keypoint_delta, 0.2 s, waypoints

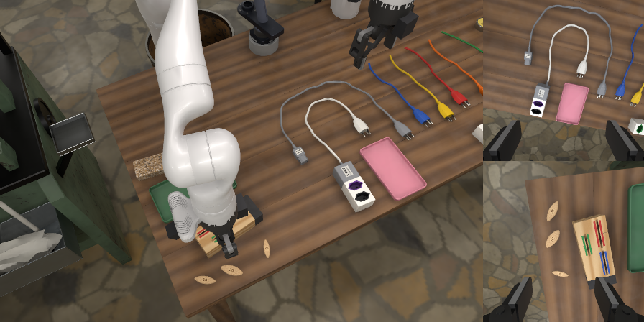R -79 767 274, 0 100 1, -35 -1 94, 66. L 248 616 608, 0 100 0, 79 0 62, 85. Camera 1819, -5 87 50, 100 5 0

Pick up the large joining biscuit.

R501526485518499507482501488 L500500500500500500500500500
